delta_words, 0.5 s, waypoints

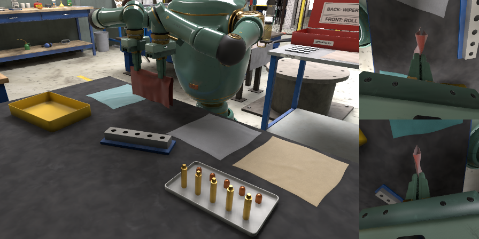R -175 295 1102, -1 100 0, 68 1 74, 2. L -69 295 995, 0 100 1, -68 0 -73, 2. Base. Camera 486, 0 44 90, 100 0 0

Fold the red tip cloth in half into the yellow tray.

R left 2 away 2 cw 1 close 2 L left 2 away 2 tipnear 1 close 1 B501402498
